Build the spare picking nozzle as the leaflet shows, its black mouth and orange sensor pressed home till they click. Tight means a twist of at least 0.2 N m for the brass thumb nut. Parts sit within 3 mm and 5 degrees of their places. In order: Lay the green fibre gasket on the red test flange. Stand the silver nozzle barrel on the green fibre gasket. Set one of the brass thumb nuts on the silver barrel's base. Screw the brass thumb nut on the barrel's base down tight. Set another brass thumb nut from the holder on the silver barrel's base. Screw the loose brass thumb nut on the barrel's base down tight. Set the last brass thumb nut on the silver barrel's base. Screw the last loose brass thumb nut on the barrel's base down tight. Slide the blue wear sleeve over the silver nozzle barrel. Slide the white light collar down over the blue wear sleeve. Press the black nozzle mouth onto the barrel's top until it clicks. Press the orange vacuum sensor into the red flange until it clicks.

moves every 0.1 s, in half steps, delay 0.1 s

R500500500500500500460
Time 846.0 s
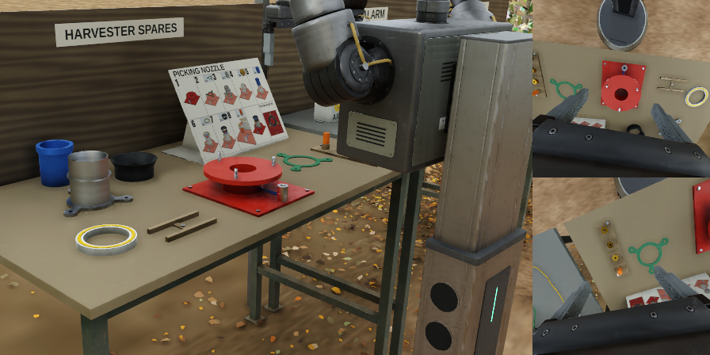C519 R559575711500600500427500431110e619495697 L509556616500600500428500431110e498461553

R496510499500498500460 L494502497500494500500
R488528500500492500460 L485508494500482500500e470512500
R474552501500486500460 L469516492500466500500e439526502
R462576501500480500460 L453522488500452500500e419538502
R453594502500476500465 L444526485500444500500e424540496
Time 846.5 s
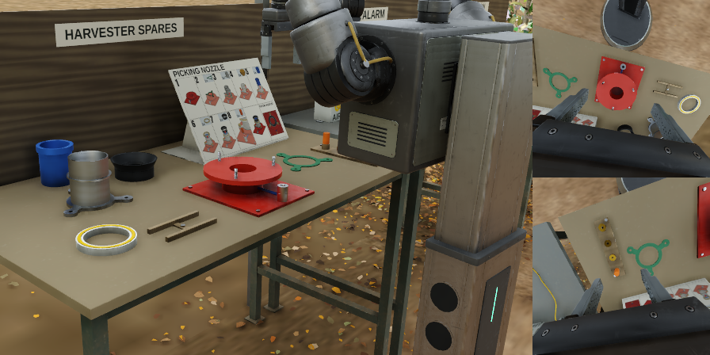C519 R556583711500600500432500426060e616497698 L505558615500600500441500419110e491463553

R451598502500474500500e447564523 L442528484500440500500e443532491
R454598500500474500500e447572523 L444528483500438500500e457522488
R458600501500474502500e443568517 L446528483500436500500e463520487
R455602502502472502500e444574513 L446528483500436500500
R453600502502472500500e444580509 L444528483500438500500e451534486
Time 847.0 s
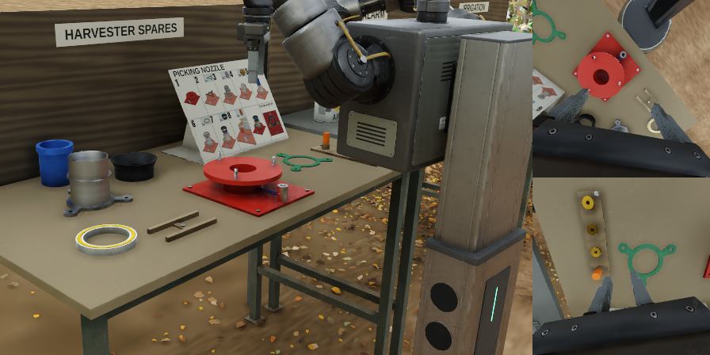C519 R544609712500600500452500412032e601514703 L490565610501600500494500400110e476471551

R454596500500474500500e445574501 L442528482500438500500e447540485
R454592500500476502500e446564495 L442530482500436502500e456536484
R464574501502482502500 L442528482500438502500e466528483
R478550501502486500500 L446526483500438500500e464530483
R490528501500492500500e486528498 L446526483500436500500e454542482
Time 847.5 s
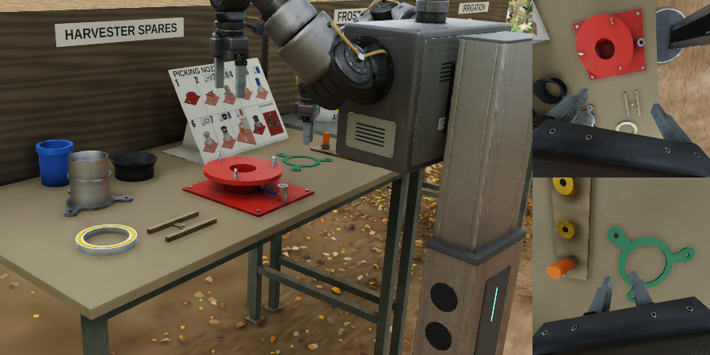C519 R532633712500600500471500404032e587532703 L474573606501600500550500413110e464480547

L444528483500438500500e458542482
L442528482500438502500
L444528483500438502500
L446528483500438500500
L444528485502436500500
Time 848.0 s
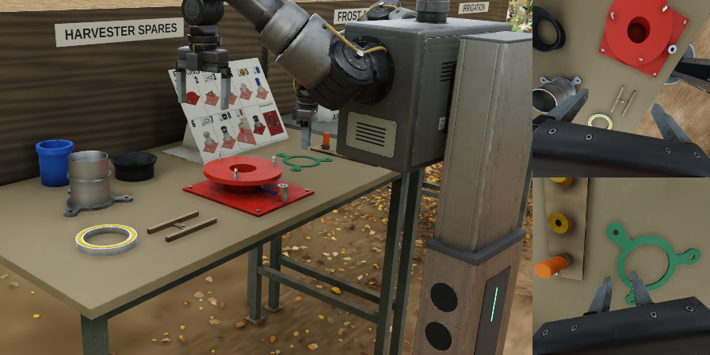C519 R531635712500600500474500404032e585535703 L459581601500600500590500456110e454490542

L442528482500436502500
L442528482500438502500
R500500500 L444528485500438500500
L444528483500438500500e483524488
L444528483500438500500
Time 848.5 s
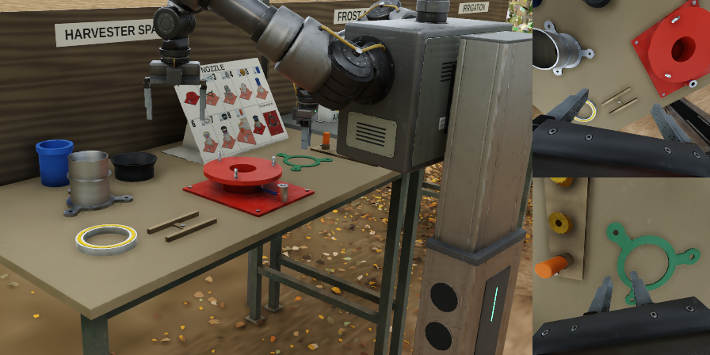C519 R531635712500600500474500404032e585535703 L444588597500600500599500513110e448499538

L444526483500438500500
L444528483500438500500
L442528482500436502500
L444528483500438502500
L444528483500438500500
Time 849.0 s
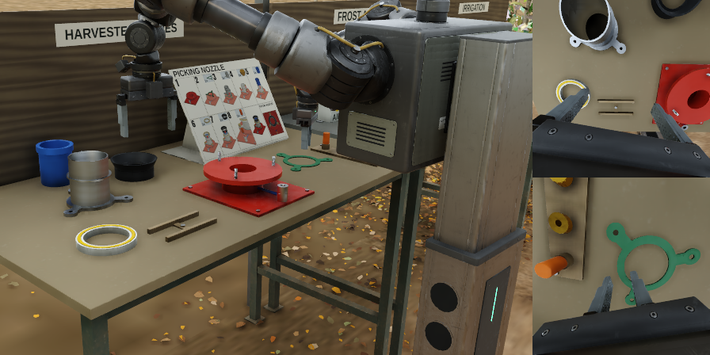C519 R531635712500600500474500404032e585535703 L428596593500600500575500566110e444506536

L446526485500440500500
L449526485500442502500e492522501
L457522488500452502500e494518499
L471514492500468500500e496512501
L485508494500482500500
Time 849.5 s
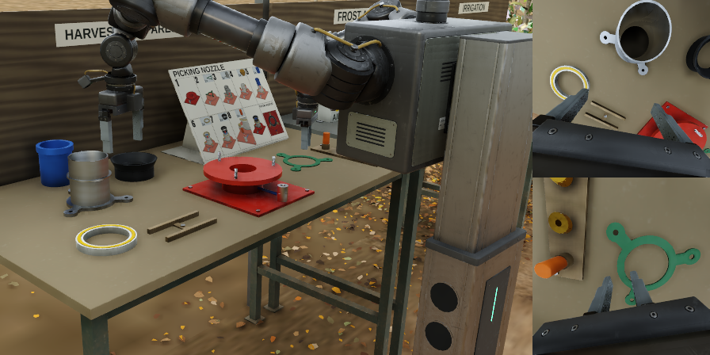C519 R531635712500600500474500404032e585535703 L415602589500600500534500594110e441513536

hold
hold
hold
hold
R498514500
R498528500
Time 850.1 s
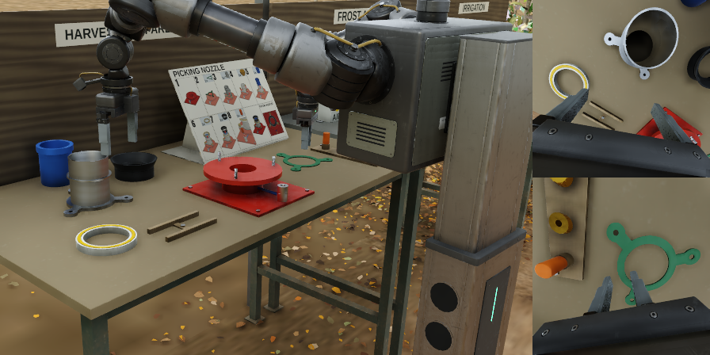C519 R531635712500600500474500404032e585535703 L414603588500600500529500596110e440514536

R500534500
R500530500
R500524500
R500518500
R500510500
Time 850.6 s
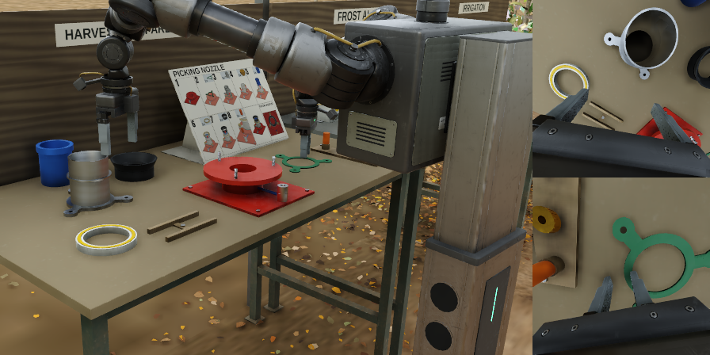C519 R531642712500600500474500404032e583541703 L414603589500600500529500596110e440514536

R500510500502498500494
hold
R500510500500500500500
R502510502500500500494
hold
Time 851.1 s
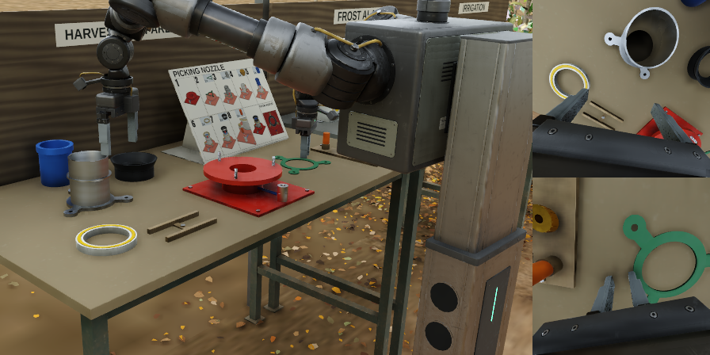C519 R531642712499600500474500403026e584541703 L414603588500600500529500596110e440514536

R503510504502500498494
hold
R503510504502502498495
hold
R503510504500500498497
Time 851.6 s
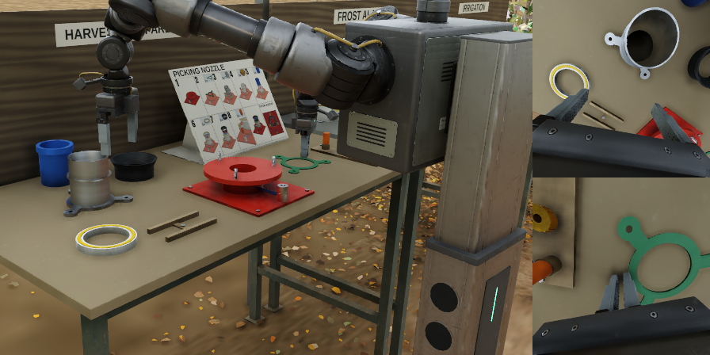C519 R531642712499600500474500403009e583541703 L414603588500600500529500596110e440514536

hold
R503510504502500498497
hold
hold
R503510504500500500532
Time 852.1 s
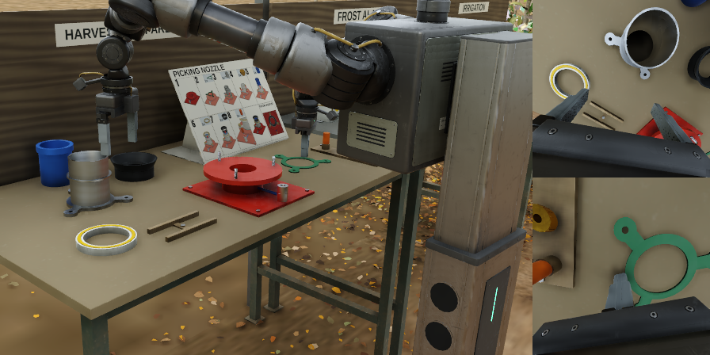C519 R531642712500600500474500403000e583541703 L414603588500600500529500596110e440514536

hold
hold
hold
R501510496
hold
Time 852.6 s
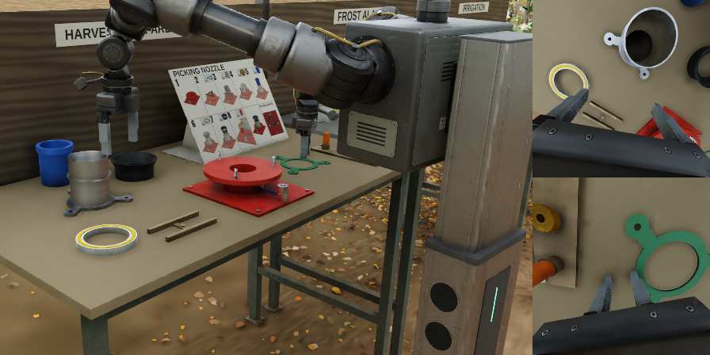C519 R531642713499600500474499403032e584541703 L414603589500600500529500596110e440514536

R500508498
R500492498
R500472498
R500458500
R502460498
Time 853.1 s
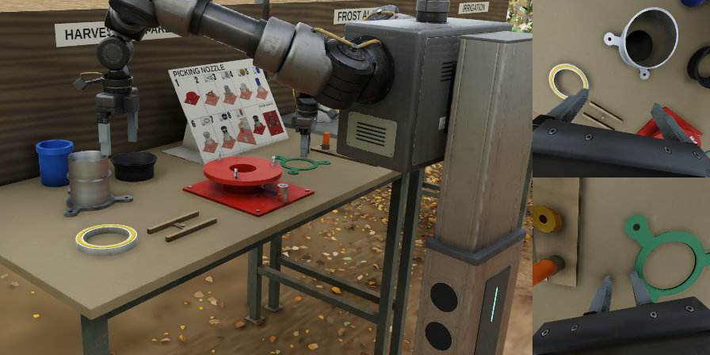C519 R531640713499600500474499403032e584539703 L414603589500600500529500596110e440514536

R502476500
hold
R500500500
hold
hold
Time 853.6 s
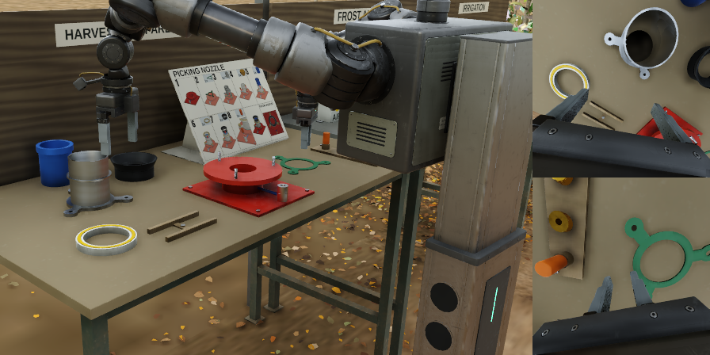C519 R531635713500600500474500403032e585536704 L414603588500600500529500596110e440514536

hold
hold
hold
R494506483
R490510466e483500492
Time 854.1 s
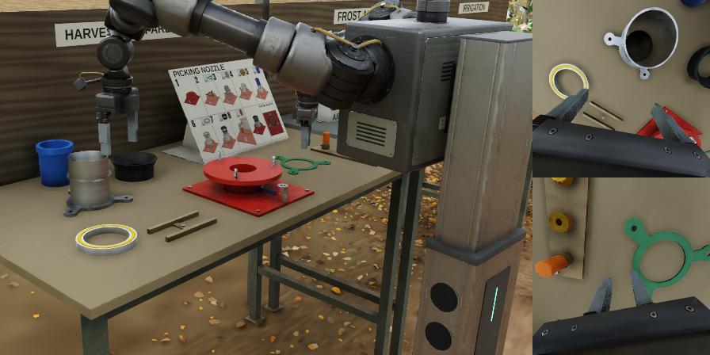C519 R531634712500600500474500403032e585536704 L414603588500600500529500596110e440514536

R489518462
R490524468
R494528481500500498500
R499528496
R502524502
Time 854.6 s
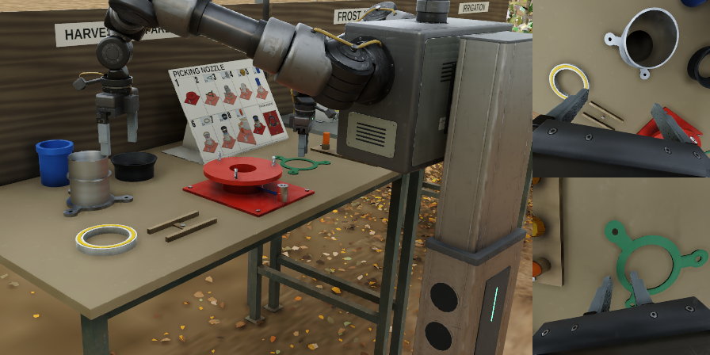C519 R529640705500600500474500403032e581538702 L414603588500600500529500596110e440514536

R502520500
R500512500
hold
R500506500500500500494
hold
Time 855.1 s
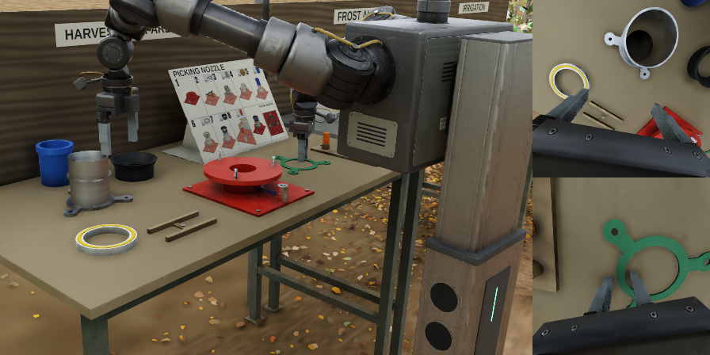C519 R529643705500600500474500403032e581541702 L414603588500600500529500596110e440514536

hold
R500506500500500500494
hold
R500506500500500500494
hold
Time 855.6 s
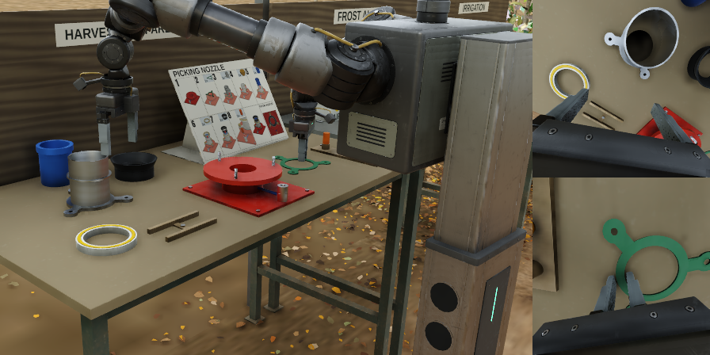C519 R529643705500600500474500403020e581541702 L414603588500600500529500596110e440514536

R500506500500500500495
hold
R500506500500500500495
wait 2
R500500500
R500490500
R498474498
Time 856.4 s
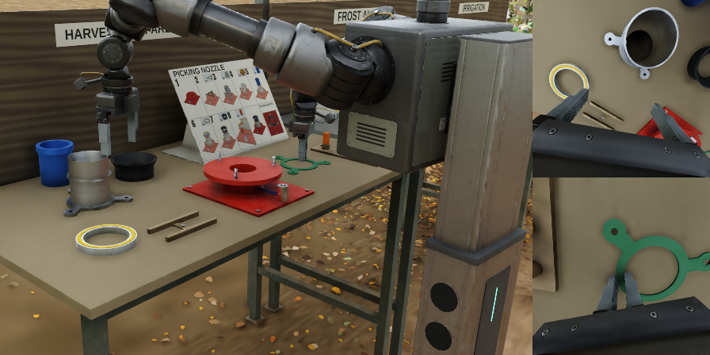C519 R529643705500600500474500403014e581541702 L414603588500600500529500596110e440514536

R493456491
R482440471
R468430451500498500500
R459424440500496498500e465446471
R456422436500496498500e464444467
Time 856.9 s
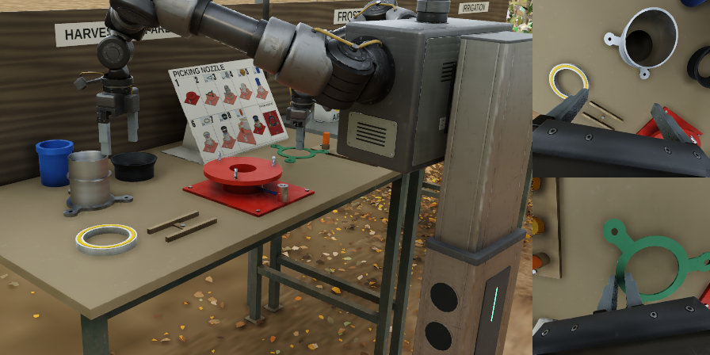C519 R525631699500600500475500403014e580533700 L414603589500600500529500596110e440514536

R452428433e461452463
R449436429500496500500e455460458
R446450422e450470453
R442466416500496500500e442482448
R439488413e439498446
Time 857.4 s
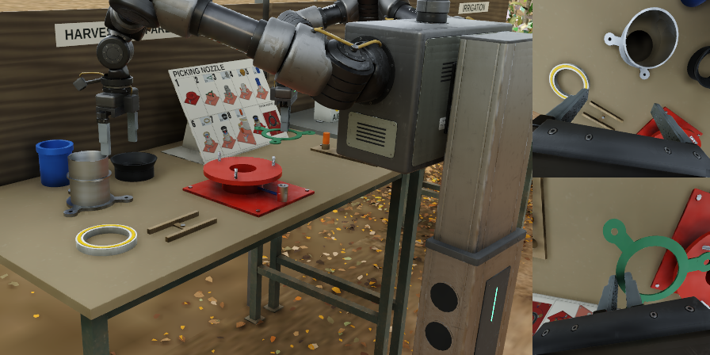C519 R512613681500600501478501402014e568521690 L414603588500600500529500596110e440514536

R439506413498496500500e435510441
R439518411e436518437 L500500500
R441522414500498502500
R444524418500496502500
R449524427
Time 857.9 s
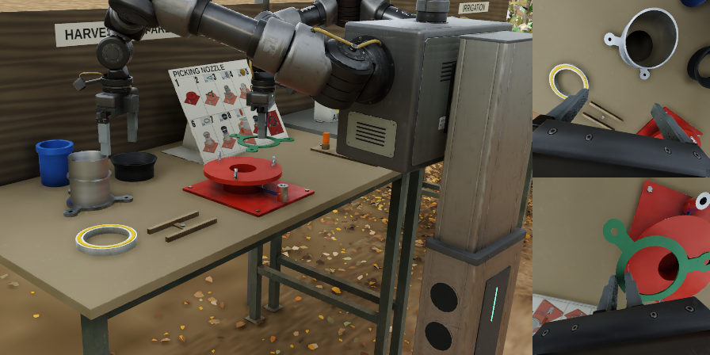C519 R495614658500600500480500402014e551524674 L414603588500600500529500596110e440514536

R461518444500498500500
R474514464
R490506485
R499500496
hold
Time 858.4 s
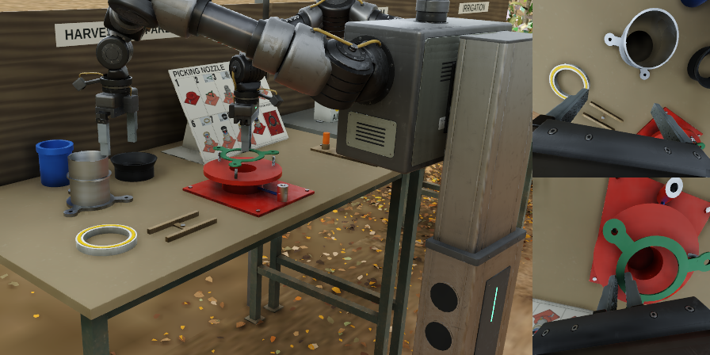C519 R486619645501600500482500402014e542529661 L414603588500600500529500596110e440514536

hold
R502508500
R504518503500498502500
R504520503
R502518502
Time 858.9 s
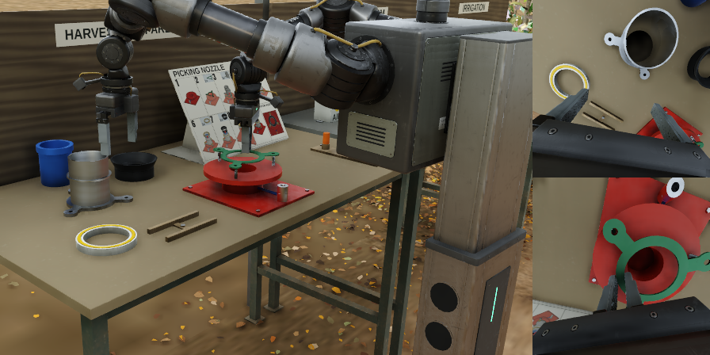C519 R486620645500600500483500401014e542530662 L414603588500600500529500596110e440514536

R500522500
R500526500
R500526500
R500520500
R502512500e497504496
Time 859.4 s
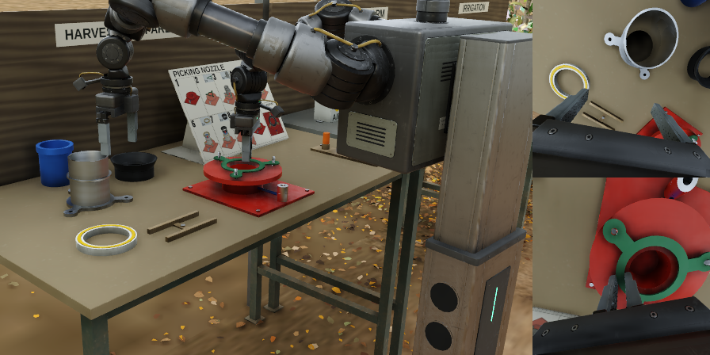C519 R486626645500600500483500401014e541535663 L414603588500600500529500596110e440514536

Re499494496
hold
hold
R502504500500500500516
hold
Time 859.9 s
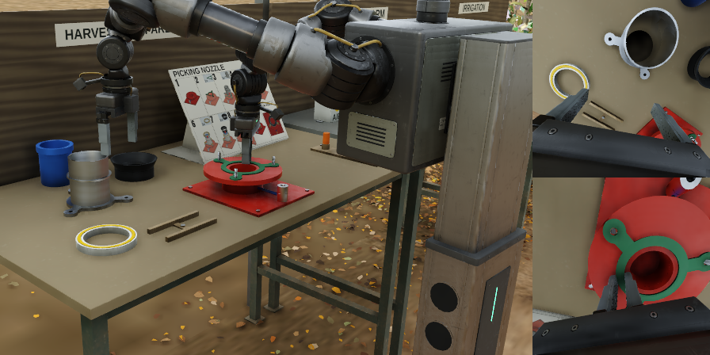C519 R486627645500600500483500401014e541534662 L414603588500600500529500596110e440514536

hold
hold
R501502506 L497500504
R507488511 L484502512
R516474518500502500500 L469506522
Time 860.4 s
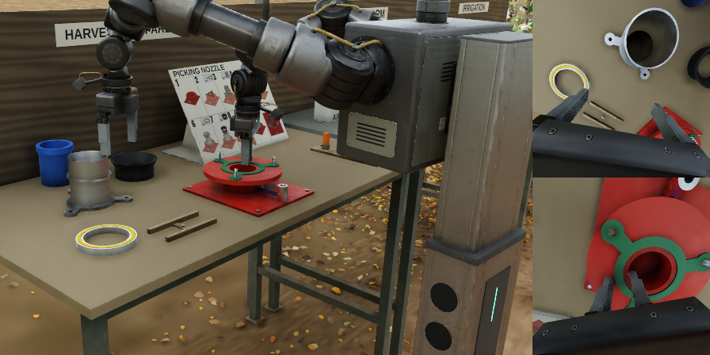C519 R486627645500600500483500401030e541534662 L414603588500600500529500596110e440514536

R535470539500504502500 L449510536
R557478560499506504512 L432512544e502536579
R571478574499508504500 L425514549
R576480579501508504500 L430516545
R576478579501508504500 L445512535
